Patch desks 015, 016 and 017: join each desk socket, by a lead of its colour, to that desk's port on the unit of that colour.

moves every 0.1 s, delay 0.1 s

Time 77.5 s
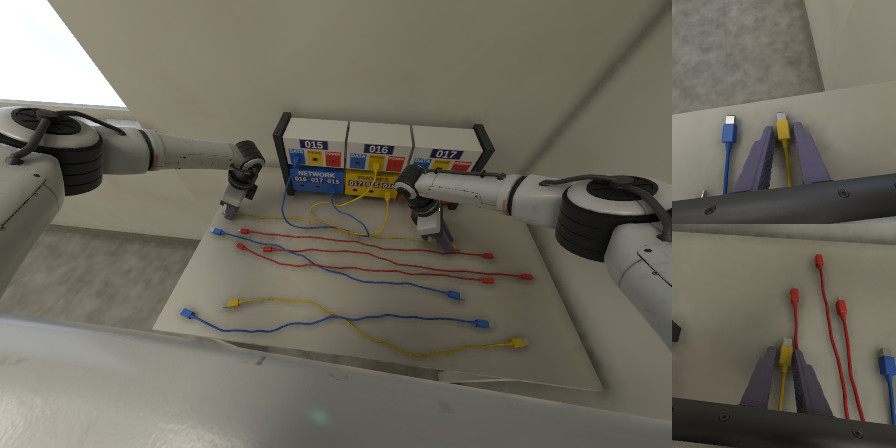C554 R584639333560579484473501404024e581550290 L415640364450587506513500599027e413540308

hold
hold
hold
hold
R499494499499496500500 L502493499500503500500
R496486499499491500500 L504486499500507500500
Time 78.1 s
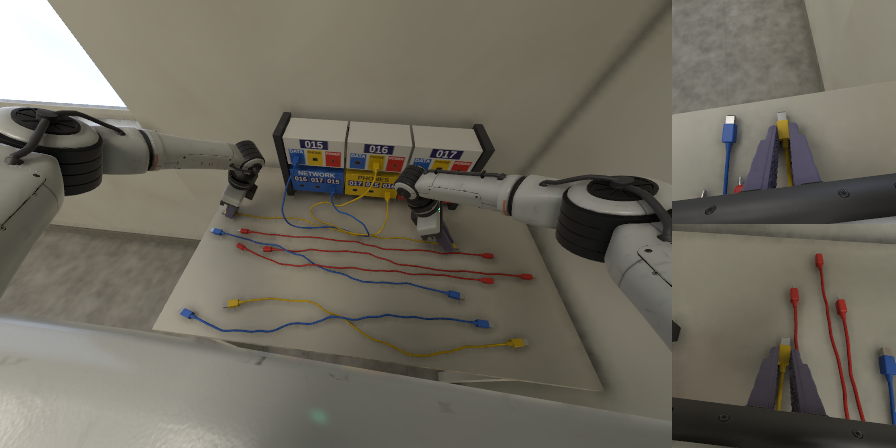C554 R584639333560579484473501404015e581550290 L415640364450587506513500599015e413540308

R494479500500487500500e514479499 L506481498500509500500
R491476501500485500500e513477499 L508479497500510500500
R487474503500484500500e509479500 L511477498500511500500
R483474505500483500500e504480501 L514476498499513500500
R480476508500482500500 L517476499499514501500
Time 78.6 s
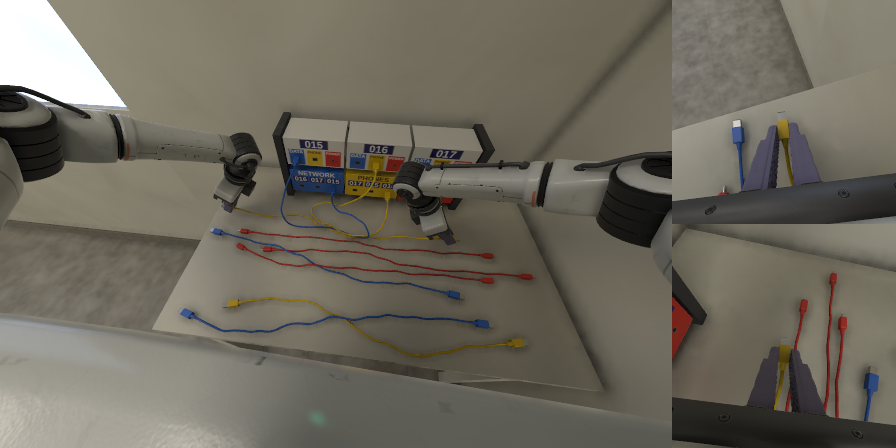C554 R579628333562579500498501400015e587540289 L419630363452587516530499595015e407532306

R479478510499481500500 L520476500500514501500
R479480511499481500500 L522477500500514500500
R478479511500482500500 L522477500500514500500
R478479511500482500500 L522478500499514500500
R479479511500482500500e498481500 L522478500499514500500
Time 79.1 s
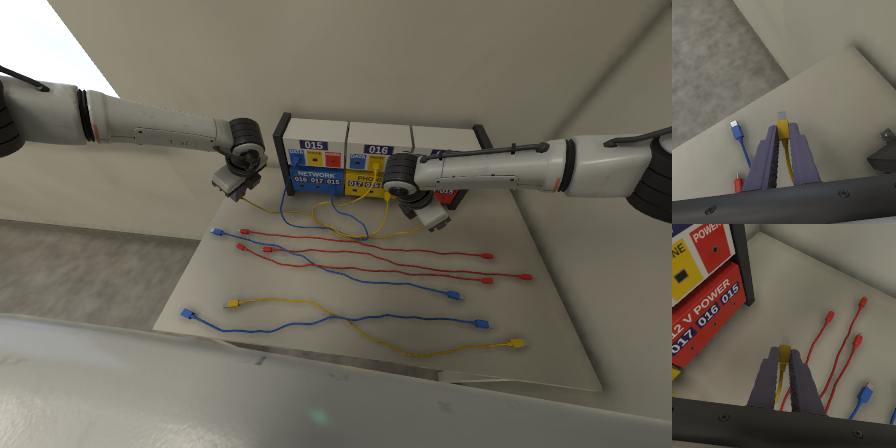C554 R569618338559579519530500405015e587532290 L428618363457586527553500585015e405523304

R479480511500482500500 L522477500500514500500
R478479510500481500500 L522477500500514500500
R478479510500481500500 L522478500500514500500
R479479511500482500500 L523479500500514500500e502485498
R478480512500482501500 L524479501500514500500
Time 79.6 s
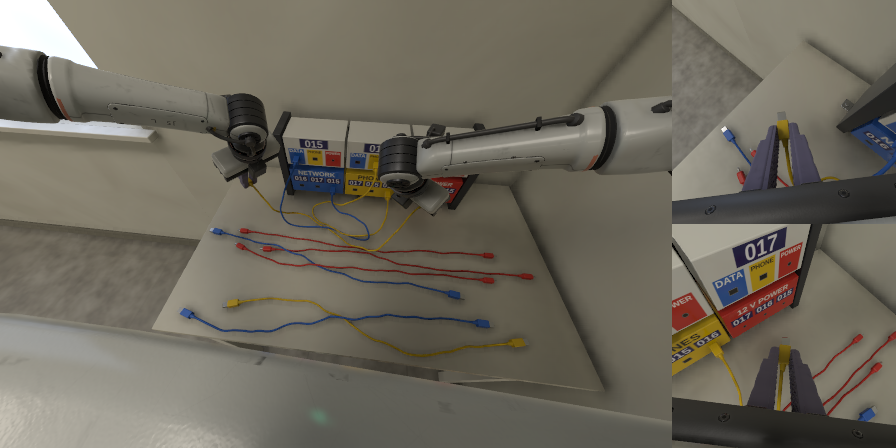C554 R556604345547579540565500424015e587522289 L442603363467586538576500565015e404516303

R478480511500481500500 L525481501499514500500
R478481512500481500500 L526483501499514500500
R477482513500482500500 L527484502500514499500
R476487514500482500500e500491498 L528487503500514499500
R475495514500481500500e500495499 L529489504500515500500
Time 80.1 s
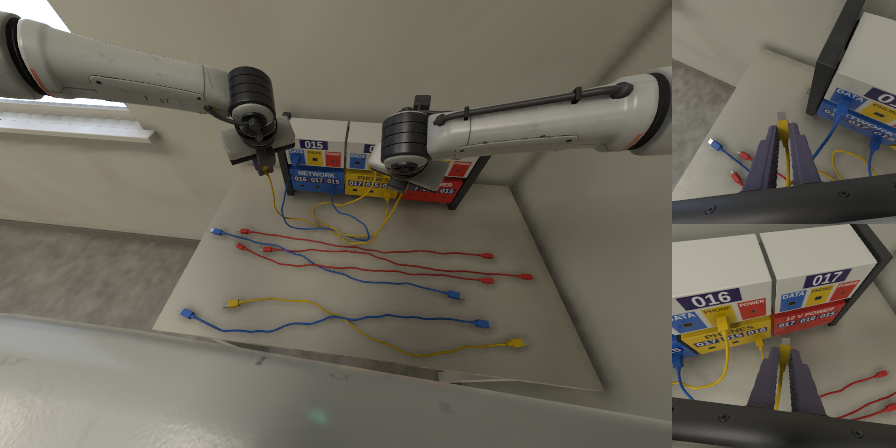C554 R543593351530579554588500452015e589516288 L456593363478586545590500543015e406511303

R481512514500484501500e501506501 L530492506500515500500
R488530512500487501500e501517503 L531496506500514500500
R494542510501490500500e500523504 L532500506500514500500
R498546508501492500500 L530503507501514500500
R498545508500494500500 L526508508500514499500
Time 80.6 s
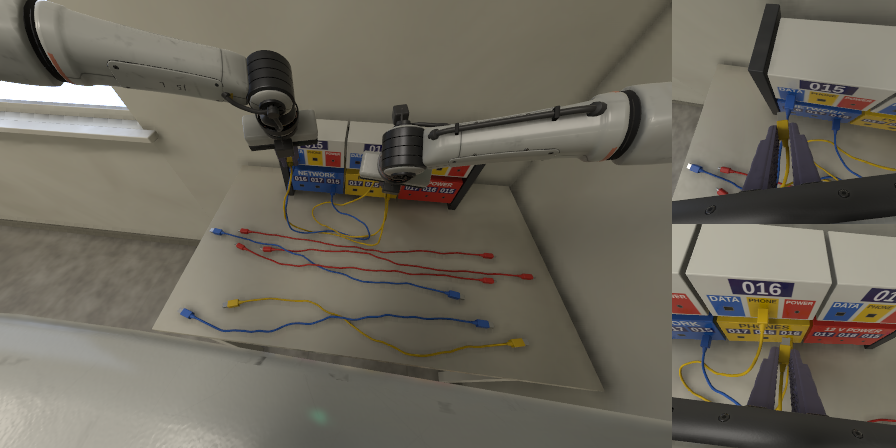C554 R534603358514579560598500478015e588521289 L473590366491587549599501516015e413509305

R495542509500495501500 L521513508500513499500
R491534511500496501500e489520504 L515516508500510500500
R488525512500497500500 L510517506500509500500
R488517512 L506515505500508500500
R489513510500499500500 L503513504500506500500
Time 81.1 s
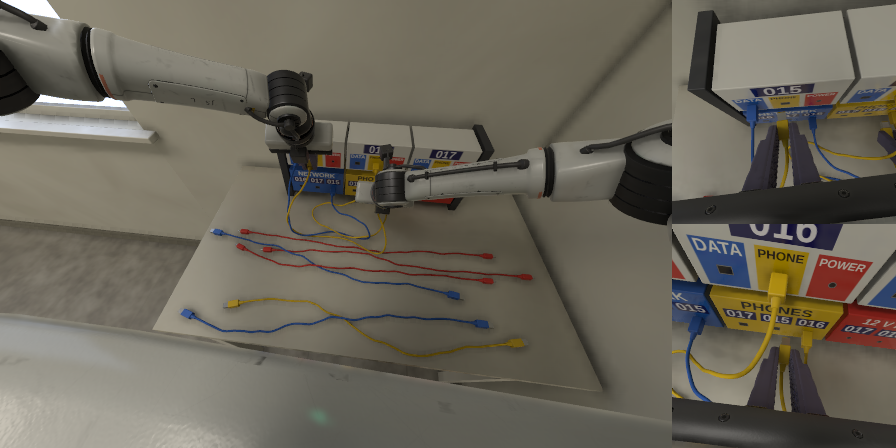C554 R530624364508579561599500487015e583534291 L484597370503587550600500493015e417514308

R493506506 L501508502
hold
L500500500
hold
R501500501 L500500501
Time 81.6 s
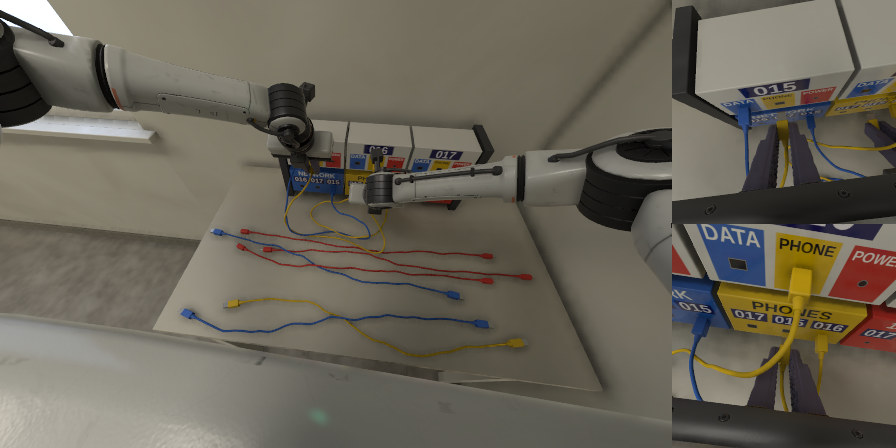C554 R527627367507579561599500488015e579538292 L484601371506587550599501488015e417517308

R501501504 L500499504500501499500
R502501507 L501499507
R501500508 L501499508
R501500507 L501500507
R500500506 L501500506
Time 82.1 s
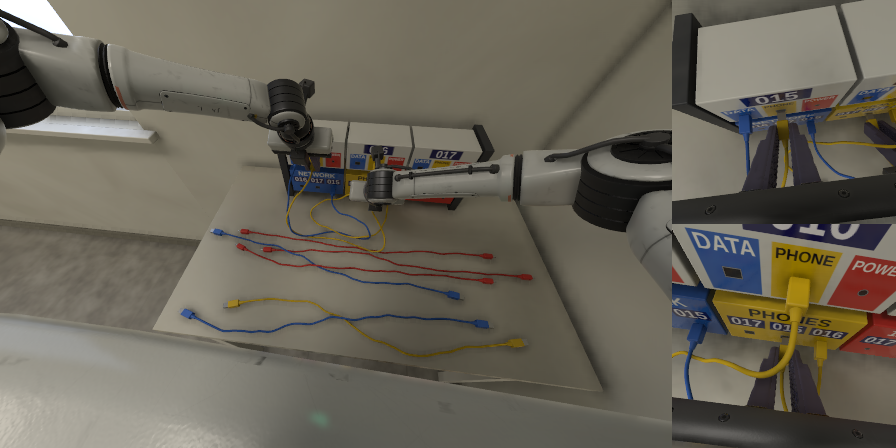C554 R528628370507579561599500488015e578538293 L485601374507587550599500487015e417517308

R501500507 L501500507
R502500510 L501499509501500500500
R502500512 L502499511
R502500514501500500500 L502499513
R503500518 L502499515
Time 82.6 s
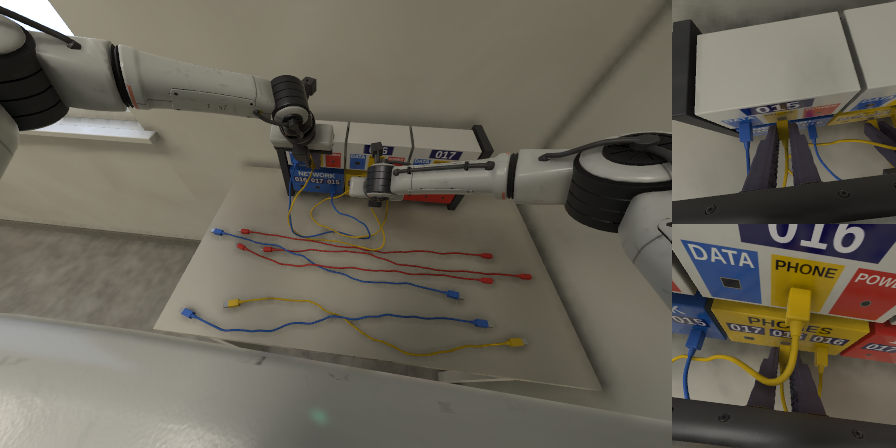C554 R528628372507579560599500488015e577539293 L485601377506587549599500487015e419518310

R503500517 L502499514
R502500513 L502499511
R502500507e499496501 L501500505
R501500502e502495500 L500500500
R501500501 L500499499
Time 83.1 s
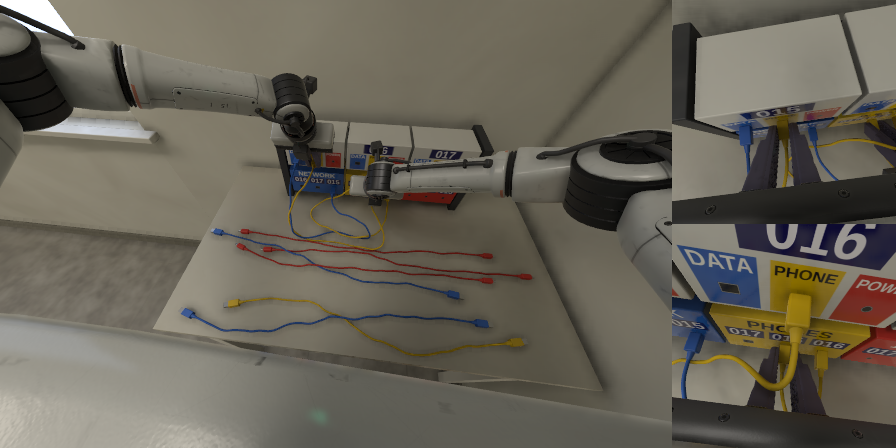C554 R528628373507579560599500488015e576538293 L485601378506587549599500487015e420518310

R501500501
hold
hold
R501500501501500499512 L501499499500500500512
hold
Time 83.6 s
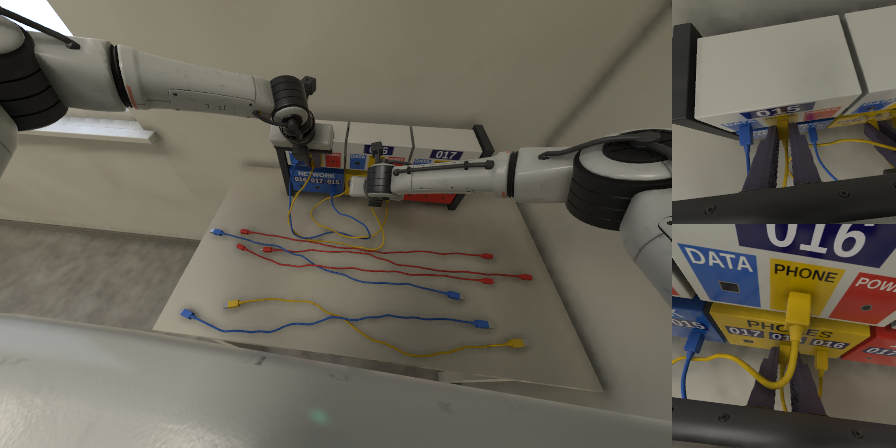C554 R528628373507579561599500488015e577538293 L485601378507586550599500487015e419518309

hold
hold
hold
hold
R500497497 L499497498500499500500
R499490492500501500500 L499492495
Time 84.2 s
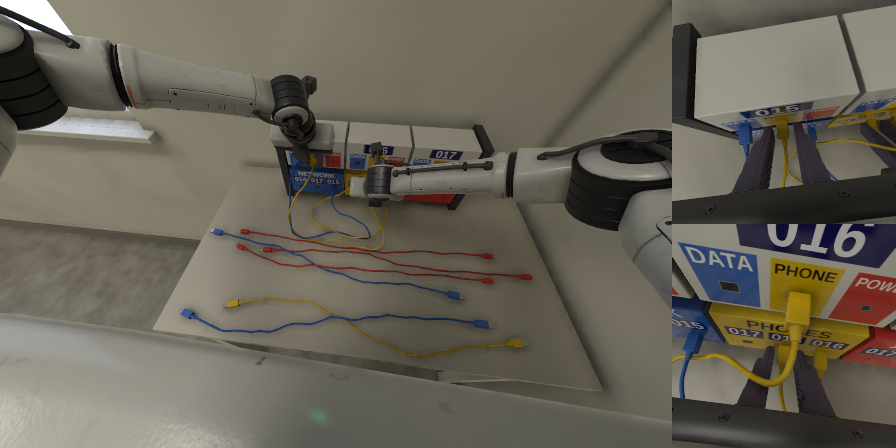C554 R528628373508578562599500488027e576538293 L485601377507586550599500487027e419518309

R498482487500503500500 L498486492500498500500
R498476482499506500500 L497484489500497500500
R497470477499509501500 L491486486500495500500
R497464472499514500500e498476500 L481491482500490500500
R496460469499517500500e490474501 L473494480501486500500e487489492
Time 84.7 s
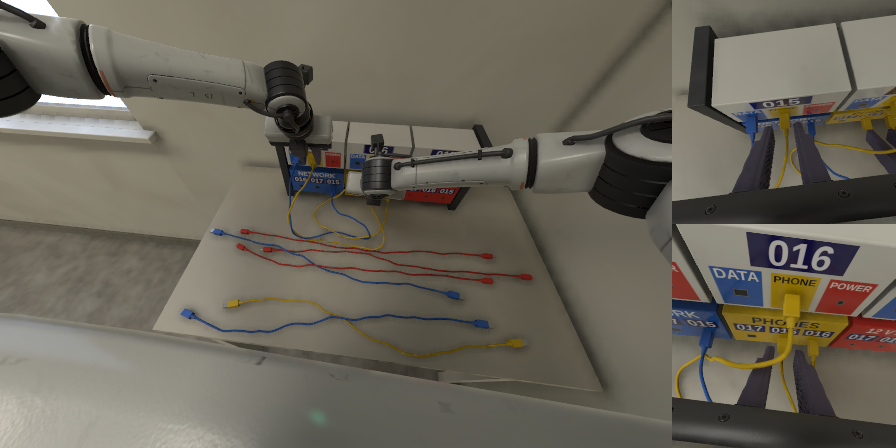C554 R527617365512579560598500479027e579532293 L483594372504586550600500493027e416514307

R495458467499518500500e488476501 L470496479501485500500
R500461465499518500500e490479500 L470498478500485500500
R507466463499519500500e497481498 L470500478500485501500
R519481465499519500500e505488497 L470502479501484501500
R534502469499519500500e515498496 L470505479501484500500
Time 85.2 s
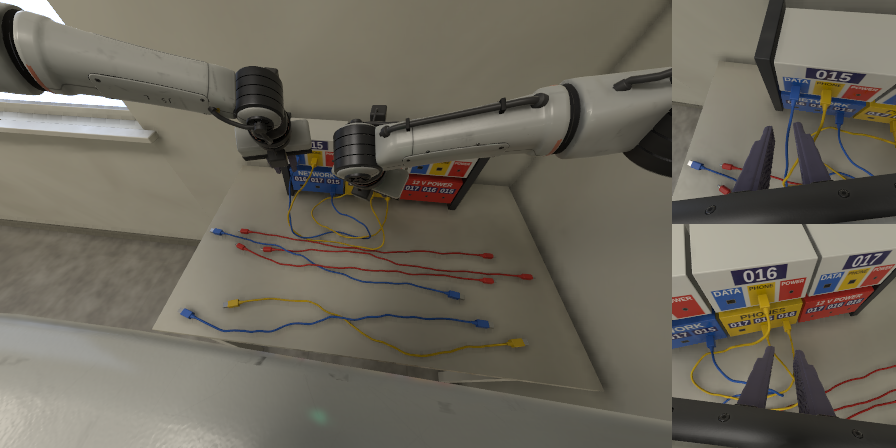C554 R528595346531579552586501448027e576519292 L467592361490585551598499520027e407509303

R543517473498520501500e520508496 L472510479500485500500
R545523477498520501500e523512495 L473514480500485501500
R545525479499519500500e523513494 L474519481500484501500
R545526478499518500500e522515493 L477522482500484501500
R544525479499518500500e525515491 L479525483500485501500
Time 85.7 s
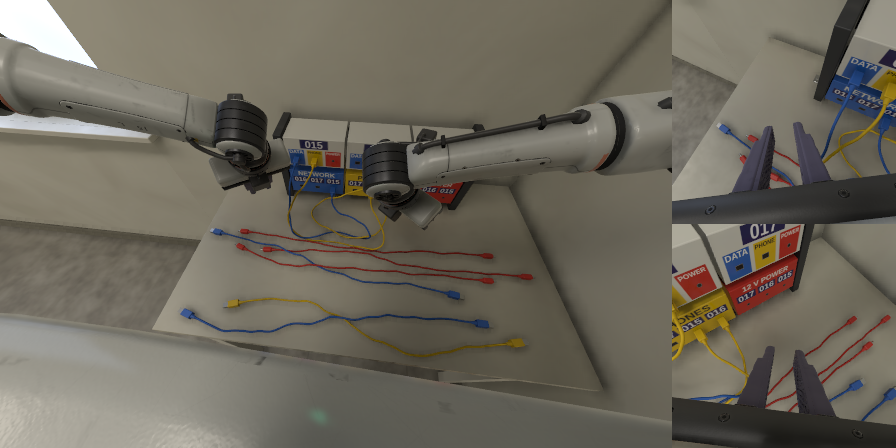C554 R549603332546581537562501421027e587522290 L452598349475585547587499548027e402511300

R544524479499519501500e525513489 L482528485501485501500
R544524479500519501500e526512487 L483530486501485501500
R544524479500518500500e525513486 L483530486500485500500e503509505
R544524479499518500500e525513486 L484529487500485500500e503517505
R543524479499518501500 L485530487500485501500
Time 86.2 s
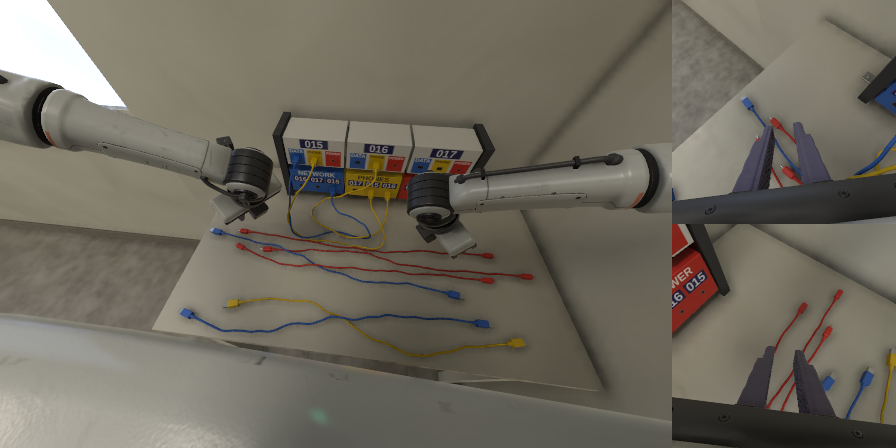C554 R574616320555582518530501405027e601530283 L441613341461584538570499572027e403519303

R541523480500517501500 L486529488500486501500
R539521482500516501500 L487525489501488501500e499524501
R534518485500514500500e515506486 L489521490501489500500e495523499
R527515487500512500500e511503489 L489518491500491500500e498517499
R518510491500508500500 L493512494500494500500
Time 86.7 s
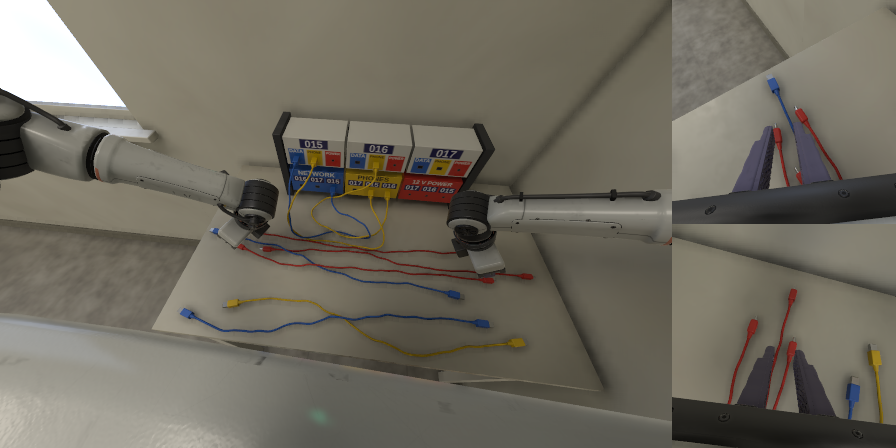C554 R596628309556583500499500400027e613535273 L433628334451583528549500587027e404532304

R508504496 L497506498
L500501500
R500500500
R500500500
R499504499500501501496 L500504499
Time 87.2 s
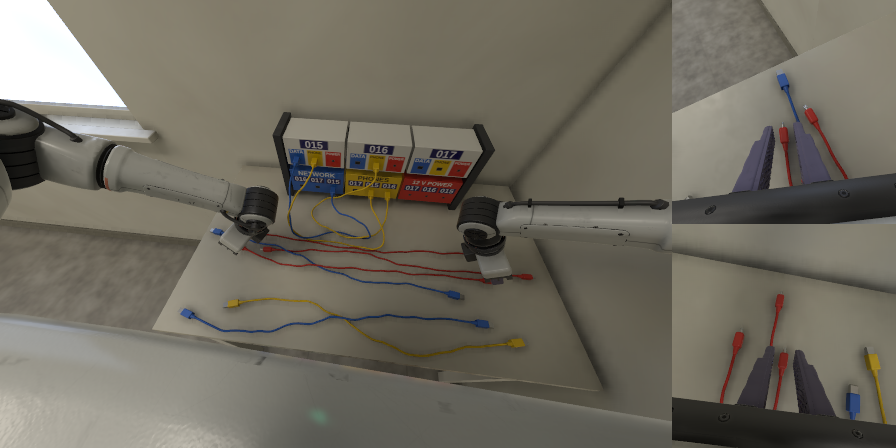C554 R601631307556583496492500400027e615537271 L432631333450583525544500590027e404534304

R498511499500503501500 L500511499
R499515498 L499515499
R499515499500501500500 L499514499
R499512500 L500512499
R499511500 L501511500
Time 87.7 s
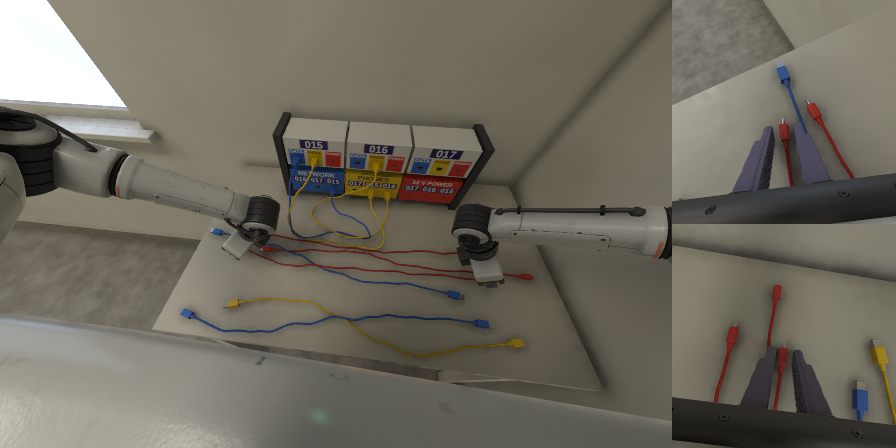C554 R601638306555583494489500401023e614540272 L431637332450583525544500590027e405537305

R500508500 L500508500
R500504499
hold
R500504499499500501485 L500500500500500500481
hold
hold
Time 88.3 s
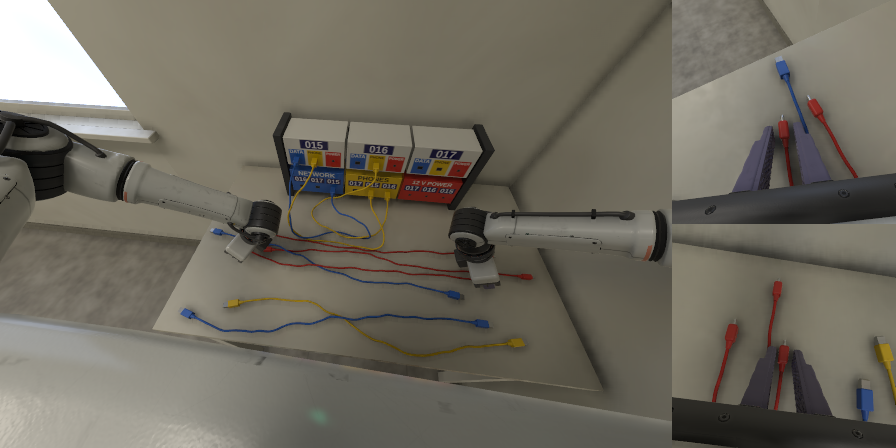C554 R601639306556583494488501401023e613542273 L432640332450583525544500590027e406539305

hold
hold
hold
hold
hold
R499497499500496500500 L502492500500503500500
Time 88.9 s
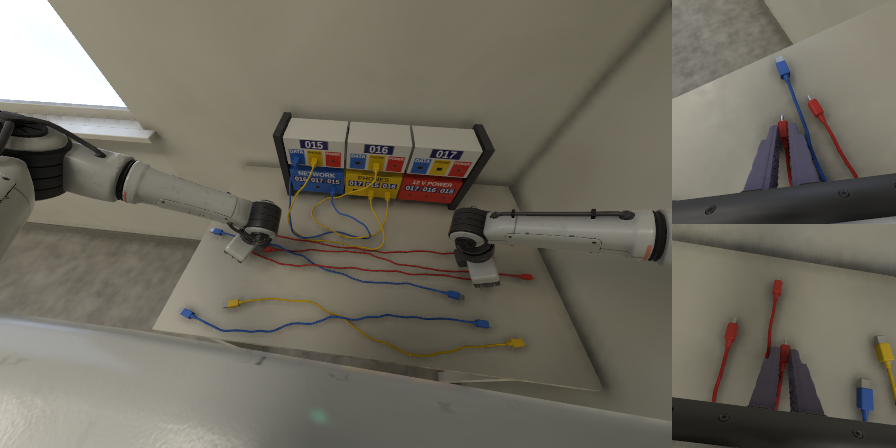C554 R600639306555583494488500401013e613542273 L431640332450583525544500590013e406539305

R498490499500491500500 L504484499500505500500
R496482500500488500500 L505478497500506500500
R493480502500487500500 L505475496500507500500
R490481508500485500500 L507472497500508501500
R488484514499483500500 L510470498499509501500
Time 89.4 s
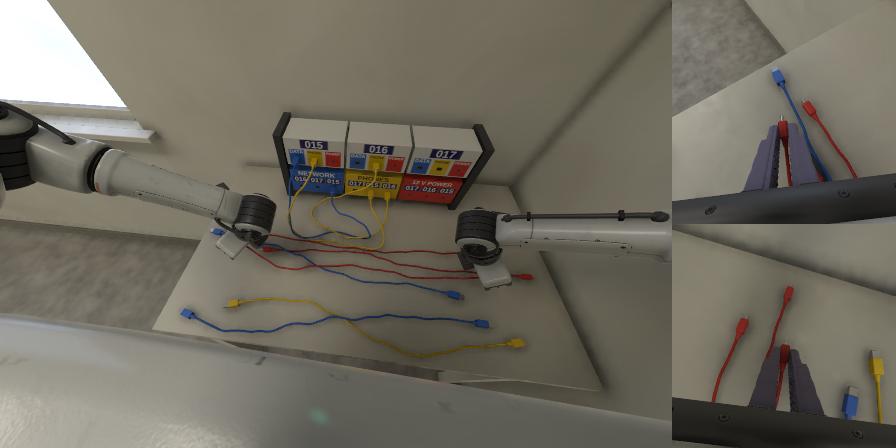C554 R598632307555583505508501400013e616538271 L434629331453583531554499584013e403534304

R488489519499483500500 L512468498499509500500
R488494522500483500500 L515468498500510500500
R487496524501482500500 L520470500500510500500
R487497524501482500500 L525472501500510500500
R487498524500482500500 L529475503500511501500e517483507
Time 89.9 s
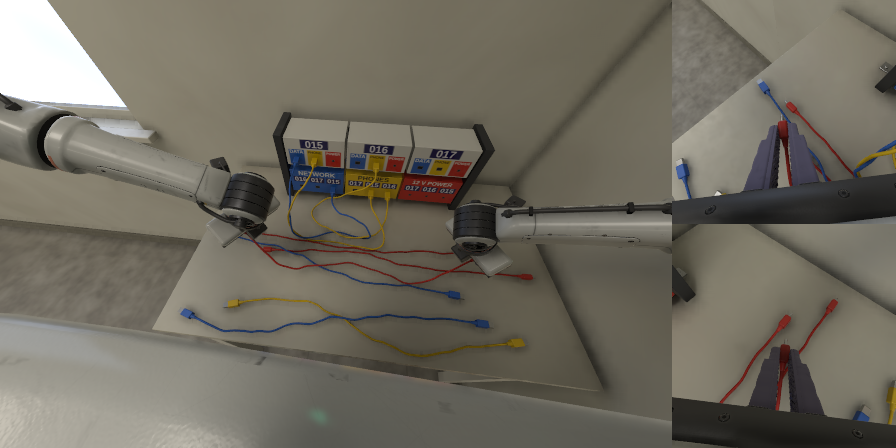C554 R591627318551583523541500409013e614534272 L443612330460583539569500572013e401524303

R488498524500482500500 L532478504500511501500
R488497524500482500500 L535482505500511500500
R487497523500483501500 L537486507500511499500
R487497524501483501500e499493502 L538489508500512499500
R488497524501482500500 L539489508500512500500
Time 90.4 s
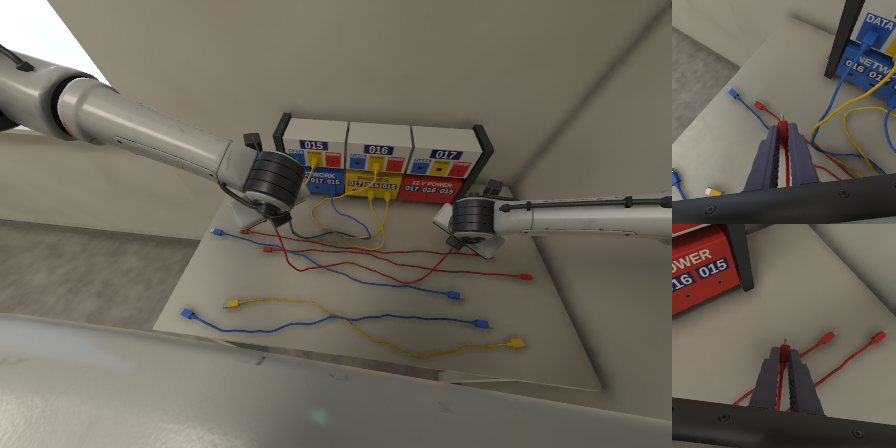C554 R584626331540583538569500428013e613532273 L462602333469583546583500556013e412518307

R488497523500482500500 L539489507500511500500
R488497524500483500500 L539490507500511500500
R487497524500482500500 L539490508500512499500
R487498524500482501500 L539491508500512499500
R488499524501483501500 L537490508500511500500
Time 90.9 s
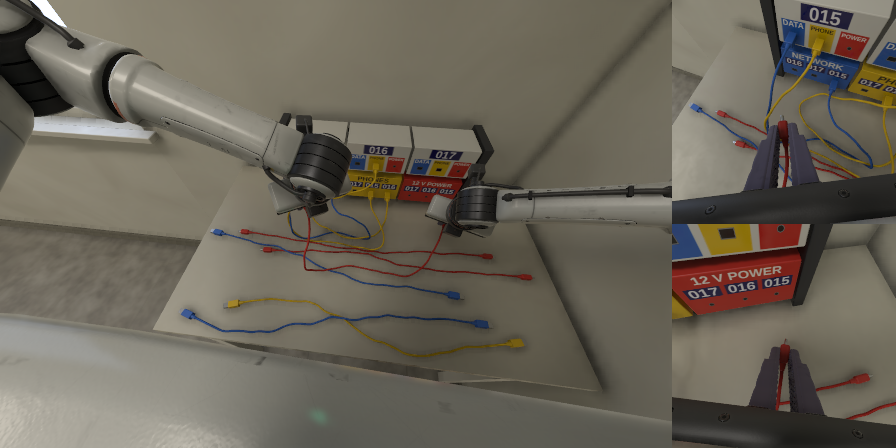C554 R578625343527583549588500452013e612530274 L481597336478583551592500538013e426515310

R489500524501483500500 L536491507500511500500
R490502524500485500500e498506502 L532492506500510499500
R492504523500487500500 L528493506501508499500
R494506520500490500500 L525493505501507500500
R496506517500492500500 L520494504500506500500
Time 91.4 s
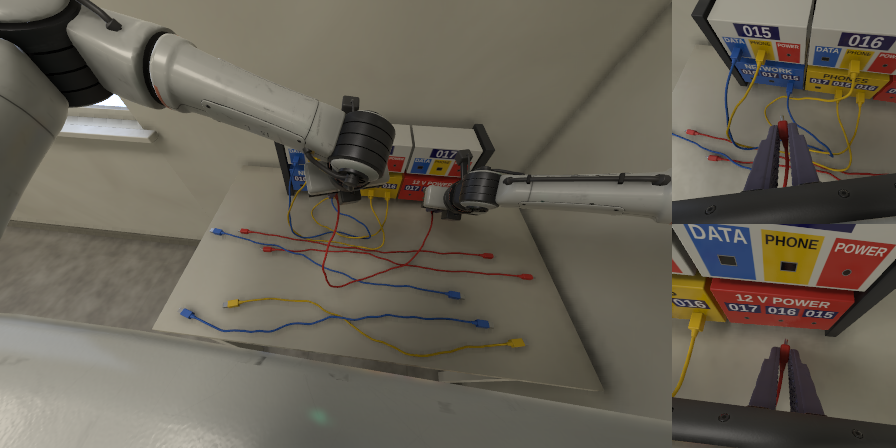C554 R572625358510583555598500483013e611531275 L501591340490583555598500518013e436513311

R498504509 L511497502
R499501502 L503499501500501499500
R500500500501500500500 L500500500
hold
hold
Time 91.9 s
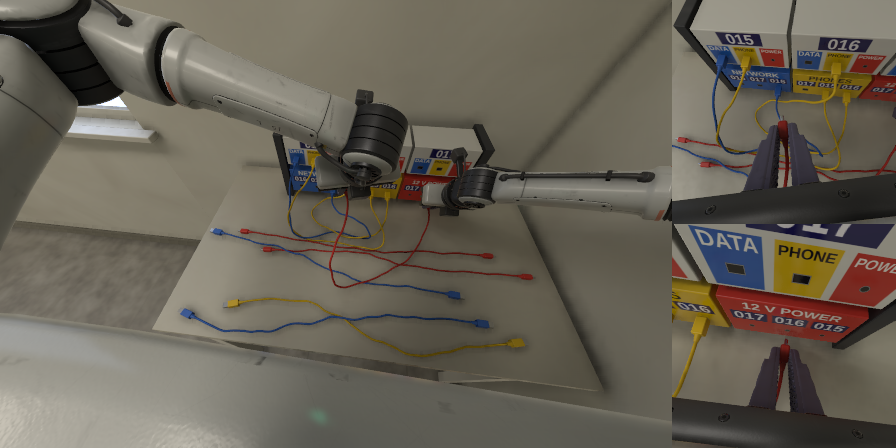C554 R571627361507583556599500488013e610532277 L506590341492583555599500514013e439513311

R501500504499500500500
R501500507
R501500508
R501500507
R500500507
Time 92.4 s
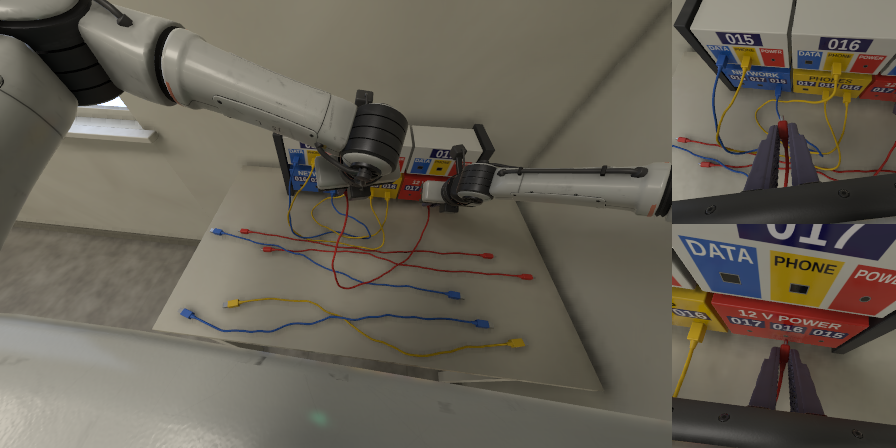C554 R571627364507583555599500488013e608532278 L505590341492583555599500514013e439513311

R500500507
R501499507
R502499509
R502499513
R502499517
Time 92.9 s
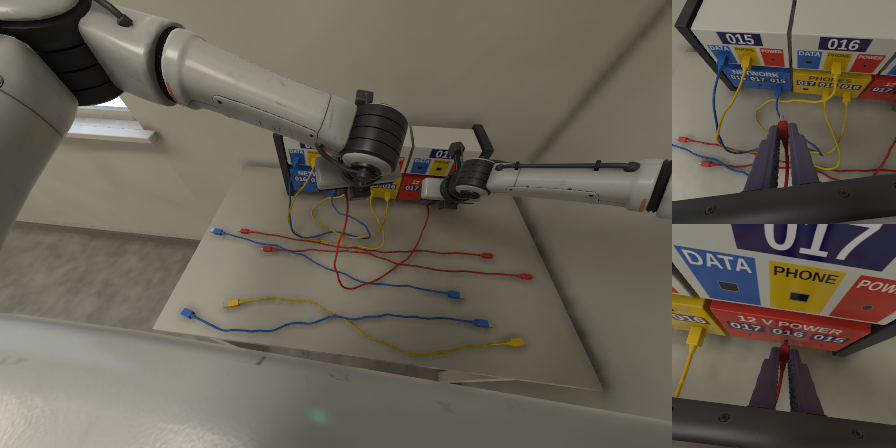C554 R571627366506584554599500488013e607533279 L505590342492583555599500514013e439513311

R502500515
R502500509
R501500504
R500500499e502497499
R500500498e501497499 Le501496499
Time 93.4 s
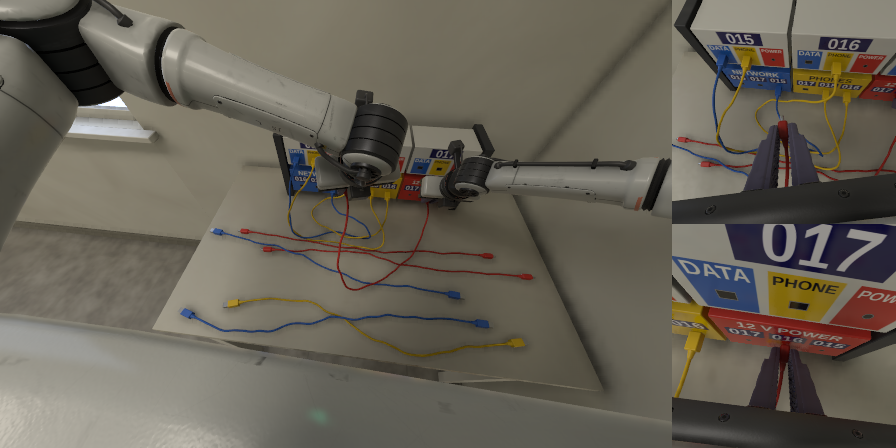C554 R571627367507584554599500488013e606533279 L505590341492583555599500514013e439513311

hold
hold
hold
R500499498500500500514
hold
hold
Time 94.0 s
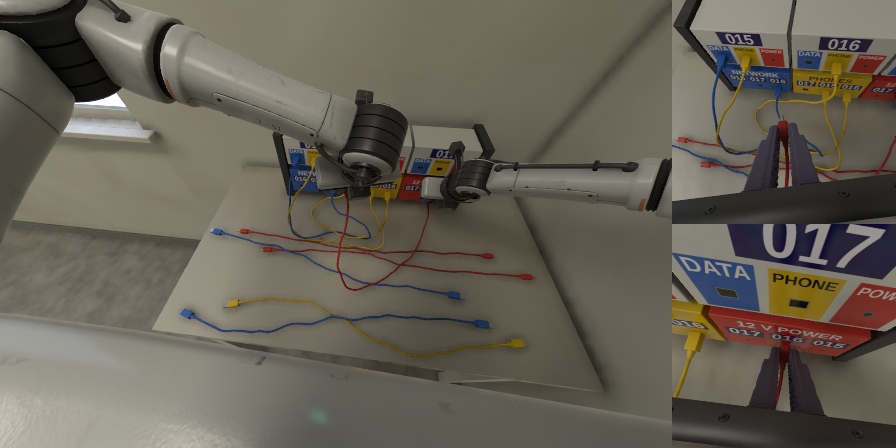C554 R571627367506583555599500488013e606532279 L505590341492583555599500514013e439512310

hold
L501500500
R500495497500501500500 L508500505500501500500
R499488492500502500500 L516500510500502500500
R501482488500503500500 L522499514500502500500
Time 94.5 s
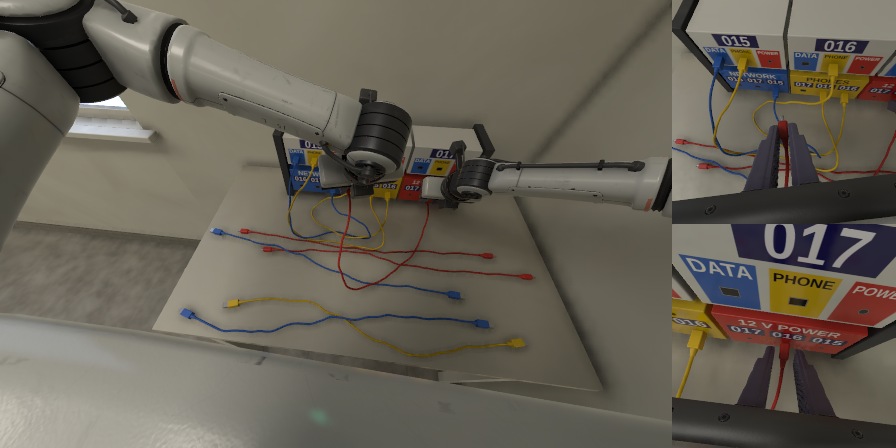C554 R571625366507583555599500487027e607531278 L508590343493583555599500513013e440512311

R504479487499504500500 L527499517500503500500
R514475487499509500500 L531499519500504500500
R524472486500514500500e511482488 L534499521501504500500
R530471485500517500500 L536499522501503500500
R531471485500517500500 L537501523501504500500
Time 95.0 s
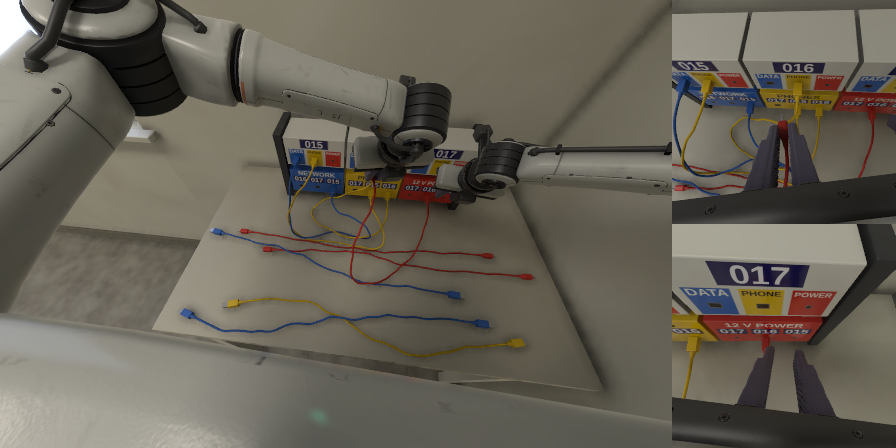C554 R579612358516583553595500470027e613524273 L524589353495583555600501508013e453515310

R531471486499517500500 L533506522501505499500
R530472487499517500500 L527512520501506499500
R528474487500515499500 L519516516501508499500
R525476488500514499500e505487490 L512518511500510500500
R521479491499512500500 L507517507500509500500
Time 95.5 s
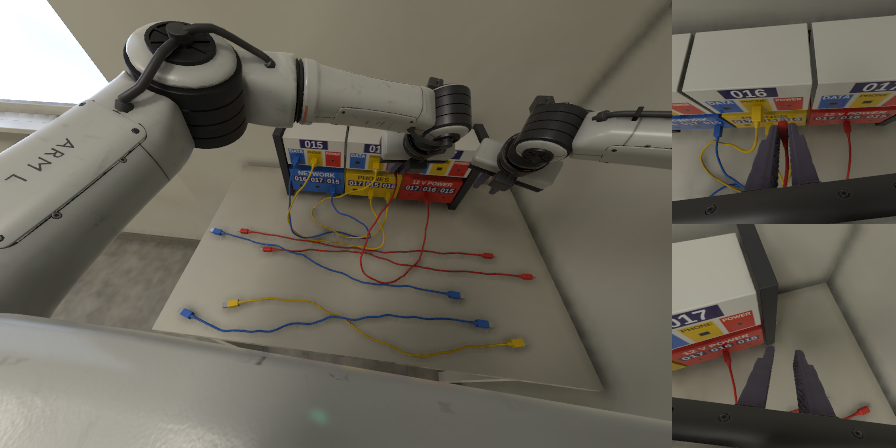C554 R595596350532583546582500443027e619517265 L539595363501583556600501497013e467522308

R517483493499510500500 L504515505500507500500
R511491495 L502509503500504500500
R504497498 L500503501
hold
hold
